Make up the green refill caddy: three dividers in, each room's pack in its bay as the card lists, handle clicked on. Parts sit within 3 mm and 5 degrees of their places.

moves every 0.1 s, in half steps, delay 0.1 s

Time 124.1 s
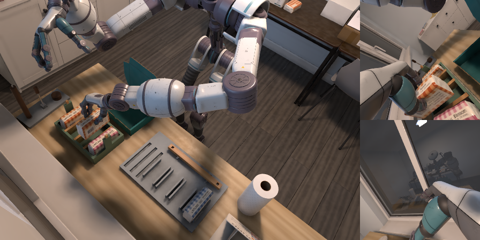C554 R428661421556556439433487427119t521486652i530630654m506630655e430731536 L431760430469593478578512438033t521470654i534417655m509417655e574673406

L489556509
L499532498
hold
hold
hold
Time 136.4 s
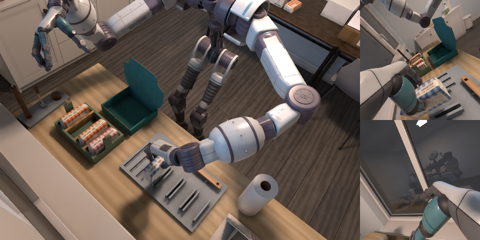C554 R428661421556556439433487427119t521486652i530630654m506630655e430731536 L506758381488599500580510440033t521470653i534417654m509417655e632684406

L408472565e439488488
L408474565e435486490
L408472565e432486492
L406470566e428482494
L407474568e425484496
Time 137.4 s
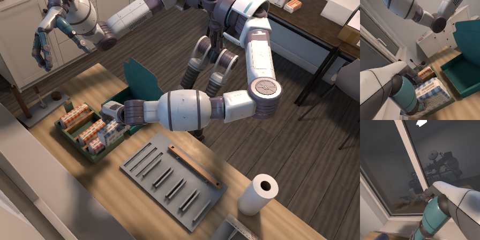C554 R428661421556556439433487427119t521486652i530630654m506630655e430731536 L457746415487599501579511439033t521470653i534417654m509417655e594675403

L406522566e409504517
L409536562e408516519
L411544561e408522524
L415550561e410526527
L414550559e413528533
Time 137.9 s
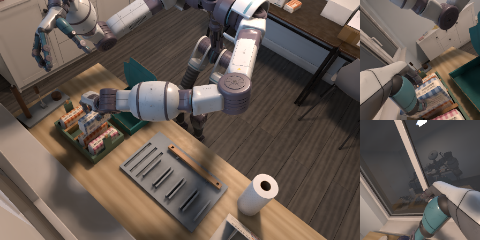C554 R428661421556556439433487427119t521486652i530630654m506630655e430731536 L433753432488599502578511439033t521470653i534417654m509417655e569677407

L419556556e415534536
L427556550e424536536
L454556533e450536526
L480552513e477532513
L497530499e495518503
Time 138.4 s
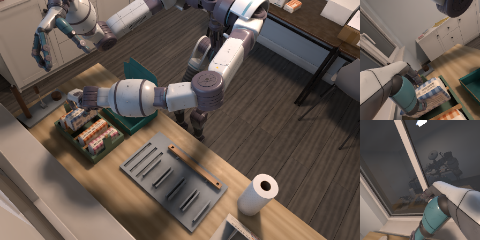C554 R428661421556556439433487427119t521486652i530630654m506630655e430731536 L415767444488599502578511439032t521470653i534417654m509417655e549686416

L503512498e502508499
Le502500499
hold
hold
hold
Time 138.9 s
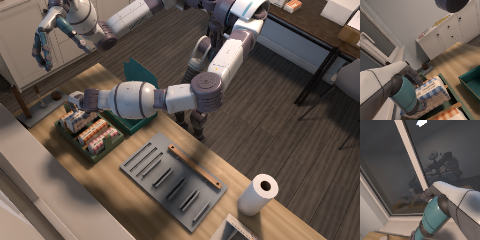C554 R428661421556556439433487427119t521486652i530630654m506630655e430731536 L415770443487599501578511439032t521470653i534417654m509417655e548688416

hold
hold
hold
hold
L501514497500502500500
L502532495
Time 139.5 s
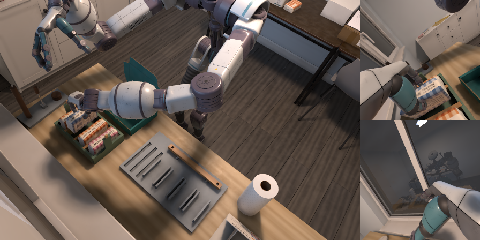C554 R428661421556556439433487427119t521486652i530630654m506630655e430731536 L415770443487599501578511439032t521470653i534417654m509417655e548689416

L503550496
L501552497e496530505
L500552500t500497500e495528507
L498546501498500501500e495528507
L498536501e497524506
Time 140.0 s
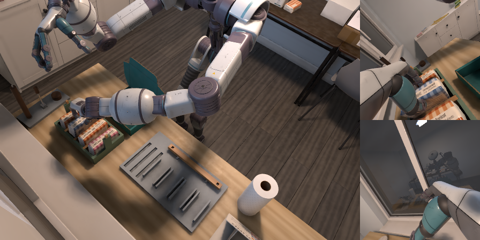C554 R428661421556556439433487427119t521486652i530630654m506630655e430731536 L416782442487599502578511438032t521470653i534417654m509417655e547696417

L501530502i500501500m500501499e497518504
L502516499t500499499i500498500m500499499e501508502
L503506498t500504500i500493501m500493500e503502501
L503500498t500507500i500491500m500490500e503500498
L503502498t500507500i500492500m500491500e503500498
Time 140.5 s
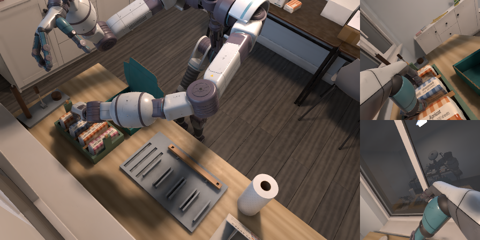C554 R428661421556556439433487427119t521486652i530630654m506630655e430731536 L416787442487599501578511438036t521471653i534414655m509415654e547700418

L503502498m500494500e503500498
L503498496t500503500m500496500e503498498
Le502502499
L500498500t500502500
L500478500
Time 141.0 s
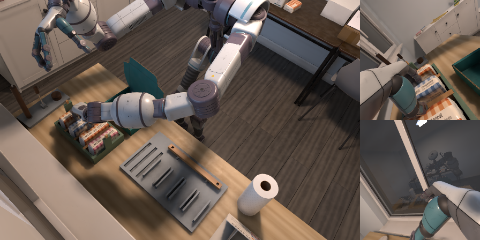C554 R428661421556556439433487427119t521486652i530630654m506630655e430731536 L417788442487599501578511438051t521477653i534406655m509405654e548700418

L500456500e505470493
L500446500m500501500e505462493
L502450499t500499500m500502500e505466493
L502470499e504482495
Le501494497
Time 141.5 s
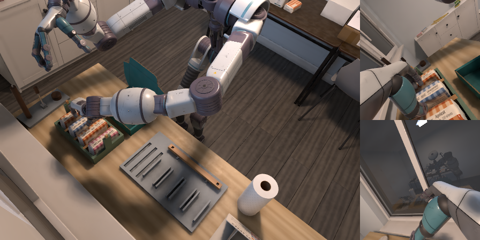C554 R428661421556556439433487427119t521486652i530630654m506630655e430731536 L417778442487599501578511438052t521478653i534406655m509405654e549693416

hold
L500502500
hold
hold
L500500500
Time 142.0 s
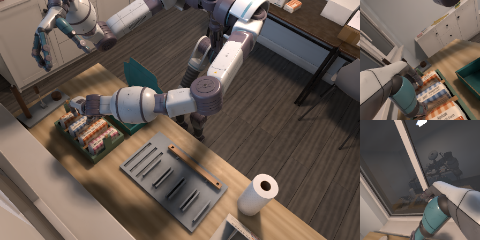C554 R428661421556556439433487427119t521486652i530630654m506630655e430731536 L417776442487599501578511438051t521477653i534406655m509406654e549692416

hold
hold
hold
hold
L515490494503496501500t500499500i500502500m500501500
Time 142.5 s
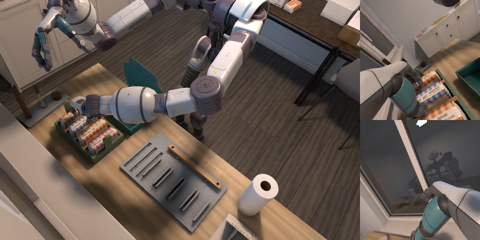C554 R428661421556556439433487427119t521486652i530630654m506630655e430731536 L417776442487599501578511438051t521477653i534406655m509406654e549692416

L534480488503490501500t500496500i500504500m500504500
L562476475504480500500i499502500m500502500e566452466
L585478468506472499500t500499500i500501500e586440461
L600482462509468500500t500499500i500501500m500501500e599434461
L605484462509468500500t500496499i500503499m500502499e601432467
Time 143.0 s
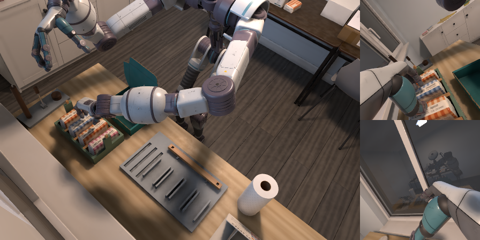C554 R428661421556556439433487427119t521486652i530630654m506630655e430731536 L428772438486599502585513449045t521474653i534409655m509409654e561684410

L605490462509466500500t500499500i500501500m500501500e592426476
L602492461509466500500t500498500i500501500m500501500e588418485
L601498464509468500500t500501500e574426493
L597504464508470498500e560422501
L582506470508474498500t500501500e536428507
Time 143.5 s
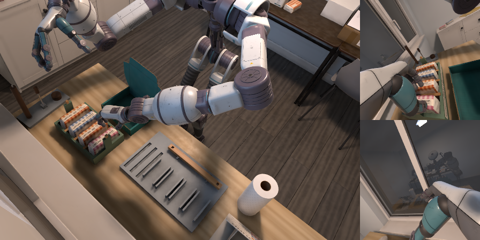C554 R428661421556556439433487427119t521486652i530630654m506630655e430731536 L455770428484599506596517478041t521472653i534411655m509410654e585664405

L563508481505480497500e561496494
L551510485505484497500e590562482
L552512478503482498500e594576484
L565508473505478502500e606564493
L585512471507472501500
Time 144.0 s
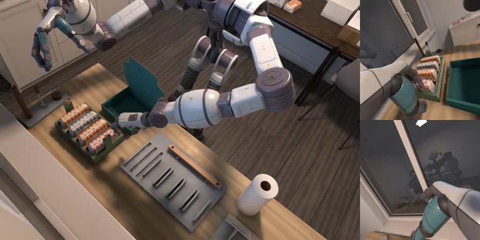C554 R428661421556556439433487427119t521486652i530630654m506630655e430731536 L472772423484598508599516497042t521473653i534411654m509411654e604665403

L602518469509468500500
L605516467510466501500
L606516464510466501500
L606518464509468500500
L604518465507468501500e611524539
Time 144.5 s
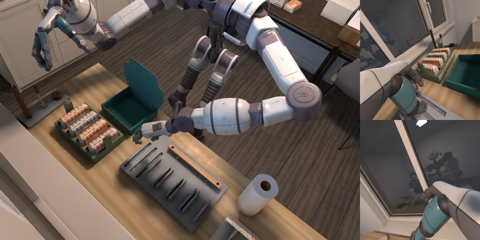C554 R428661421556556439433487427119t521486652i530630654m506630655e430731536 L497775415480597511595516526042t521473653i534411654m509411654e637681407

L602518466507466501500
L603518468509466500500
L605518467509468500500
L606518464509468500500
L604518465509466500500
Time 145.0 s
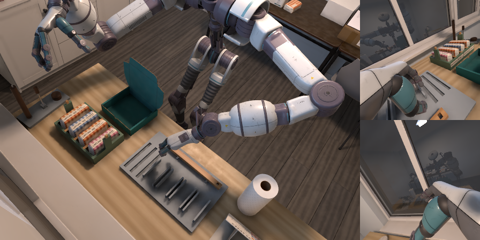C554 R428661421556556439433487427119t521486652i530630654m506630655e430731536 L524780406477597512583514554042t521473653i534411654m509411654e665687419

L601516467509468500500
L594516468509470500500
L579514474507474501500
L560510480504480500500
L534506488502488499500
